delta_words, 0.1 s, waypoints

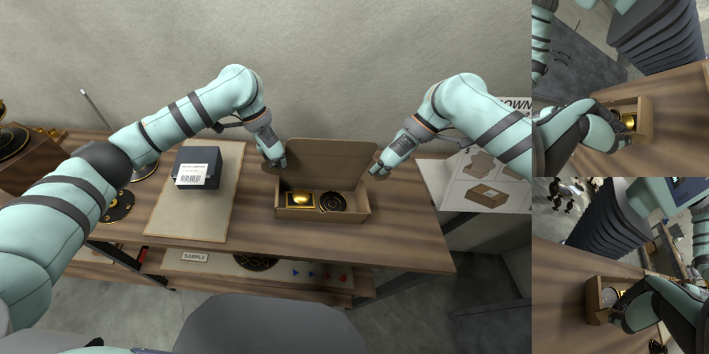R 276 445 339, 2 98 21, -82 13 -56, 0, tips 12 31 103, 16 40 103, 4 46 105. L 9 445 366, 2 98 21, -70 -14 70, 0, tips 11 -33 104, 17 -40 105, 4 -50 104. Base. Head 6 50. Camera 576, -1 81 59, 100 1 0

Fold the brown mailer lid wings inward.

R left 3 down 1 near 6 tipaway 1 cw 9 tipleft 2t504519491i500489495m501491495 L right 2 down 2 near 6 tipaway 1 ccw 9 tipright 2t506477489i499515492m500505498 B500501500 E498500
